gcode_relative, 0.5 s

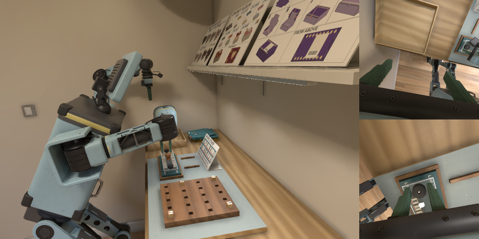R 412 134 78, -1 0 -100, 99 -10 -1, 34. L 358 394 351, 0 0 -100, 0 -100 0, 110. Base. Camera 326 -1093 554, 14 96 -24, 98 -16 -8

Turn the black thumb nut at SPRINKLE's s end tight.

T1 G91 G1 X-0.3 Y0.1 Z0.5 A-0.3 B-0.2 C59.4 S33.8
